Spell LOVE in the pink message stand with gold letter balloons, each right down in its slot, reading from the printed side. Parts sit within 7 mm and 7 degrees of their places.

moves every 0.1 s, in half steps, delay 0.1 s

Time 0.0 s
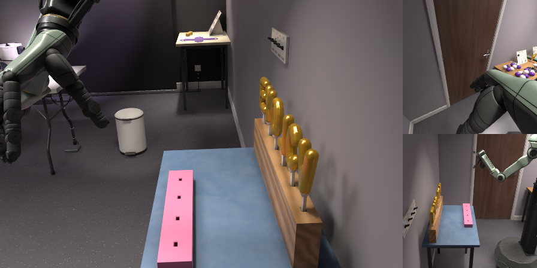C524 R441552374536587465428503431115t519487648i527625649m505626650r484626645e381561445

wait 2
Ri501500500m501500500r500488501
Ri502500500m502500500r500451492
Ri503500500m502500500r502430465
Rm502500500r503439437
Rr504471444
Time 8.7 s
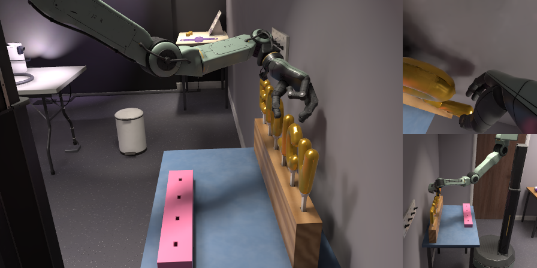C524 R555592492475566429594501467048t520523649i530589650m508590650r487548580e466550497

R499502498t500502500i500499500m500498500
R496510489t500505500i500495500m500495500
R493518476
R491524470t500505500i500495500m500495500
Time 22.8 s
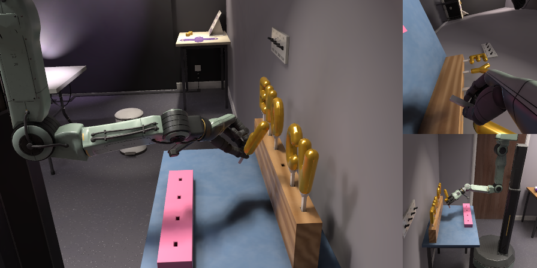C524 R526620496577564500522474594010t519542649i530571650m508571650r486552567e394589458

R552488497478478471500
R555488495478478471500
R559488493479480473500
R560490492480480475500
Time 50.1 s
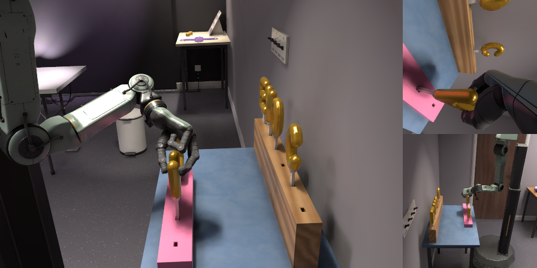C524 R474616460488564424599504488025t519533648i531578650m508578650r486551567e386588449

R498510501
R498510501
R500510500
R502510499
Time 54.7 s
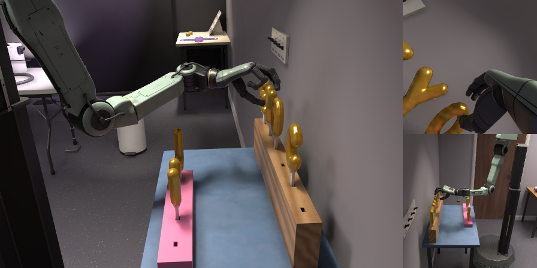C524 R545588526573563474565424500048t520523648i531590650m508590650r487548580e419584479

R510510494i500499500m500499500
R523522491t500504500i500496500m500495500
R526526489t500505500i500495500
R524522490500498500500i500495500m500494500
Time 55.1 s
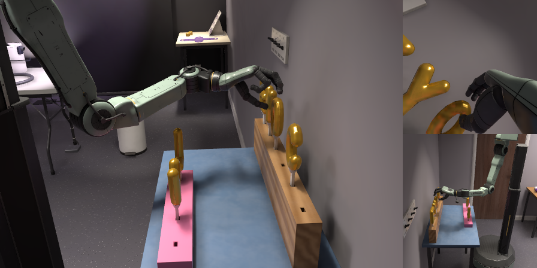C524 R549591524573563473565424500042t520525648i531587650m508586650r487548580e421583479

R515512494t500504500i500495500m500494500
Ri500495500m500494500
Rt500503500i500495500m500494500
Rt500503500i500495500m500494500
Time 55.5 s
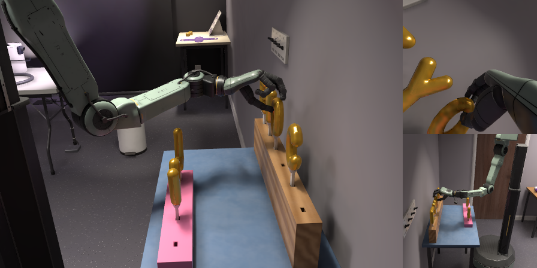C524 R551593523574563474565424501032t520529648i531581650m508579650r487548580e422583479

Rt500504500i500495500m500494500
Ri500495500m500499500
Rt500499500i500497500
Rt500509498i499496498m499494497r500500499
Rt501519495i498492497m499489495r500500496
Rt502527492i498489496m499486494
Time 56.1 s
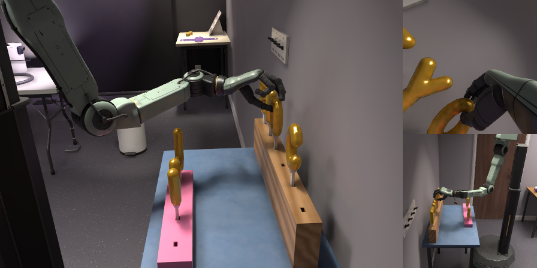C524 R551593523574563474565424501027t520531649i531576650m508576650r487548579e422583479

Ri498489497r500500496
Rr500500497
R500498500t502524493r500500497
Rr500501497
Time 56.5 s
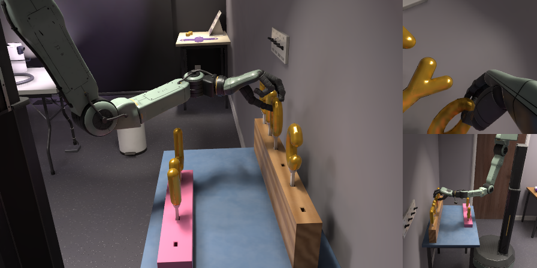C524 R551593523574563474565424501024t520532648i531576650m508575650r487548574e422583479

Rr500501497
R500498500
R500484500r500501497
R500468500
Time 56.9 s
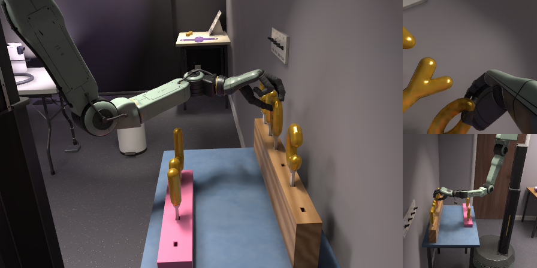C524 R551592523574563474565424501025t520532648i530576650m508575650r487549571e422583479

R500460500
R497458499r500501498
R488466496
R476476491
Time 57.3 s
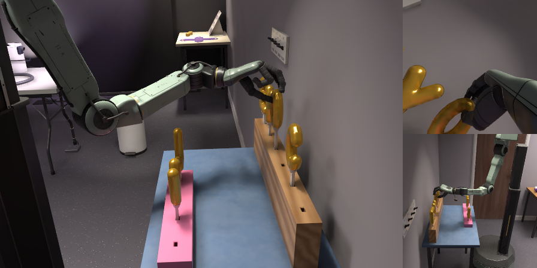C524 R550584523574563474565424501025t520532648i530576650m508575650r486551568e422583479

R454494481
R430510472
R413520468
R406524468
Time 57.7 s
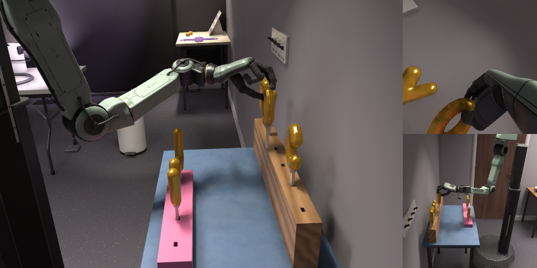C524 R538583519574563475565424501024t520532648i530576650m508575650r486551567e411587471

R405530466
R405532466
R404534469
R404534469
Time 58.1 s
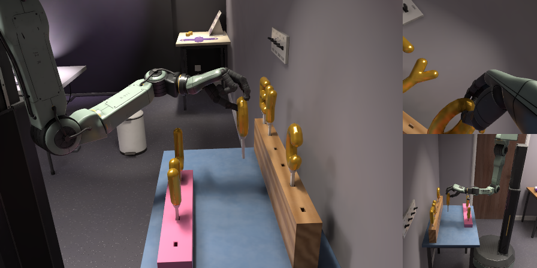C524 R517589512574563475565424501024t520532648i530576650m508575650r486551567e395589457

R406532468
R407532465
R406530463
R407528462
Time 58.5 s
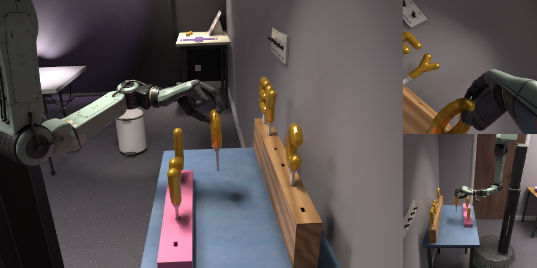C524 R496596504574562475565424501024t520532648i530576650m508575650r486551567e385586440

R408526459499500503500m500488496r500501500
R413526459
R431524467
R450524474
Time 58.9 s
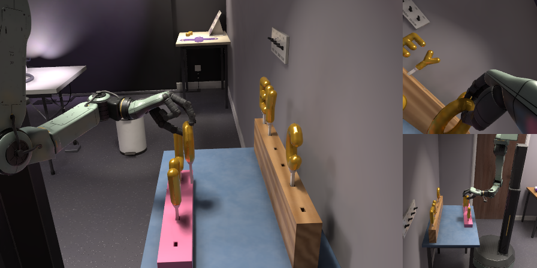C524 R477602496574563475565424501025t520532648i531576650m508575650r486552567e385582424

R468526486
R484528493
R493518497
hold
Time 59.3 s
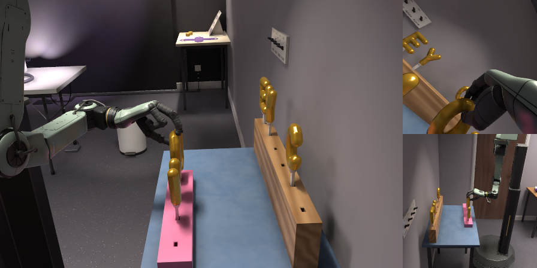C524 R471607493574563475565424501025t520532648i531576650m508575650r486552567e387581420

hold
R500500500
hold
R503504501
R506508499499502503500
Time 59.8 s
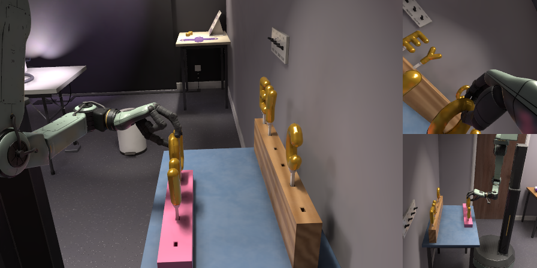C524 R471608493573563475566425501025t520532648i531576650m508575650r486552567e387581421

R508508498
R506508499499502503500
R502510499
R500510500
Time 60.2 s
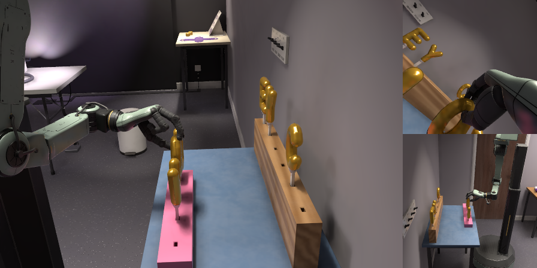C524 R472610493572564473567426501025t520532648i531576650m508575650r486552567e386582422

R500510500
R500510500
R500510500
R500510500
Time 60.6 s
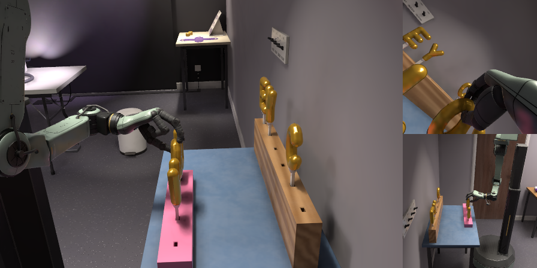C524 R472612493572564473567426501025t520532648i531576650m508575650r486552567e386582422

R500510500
R500510500
R498510501
R498510501
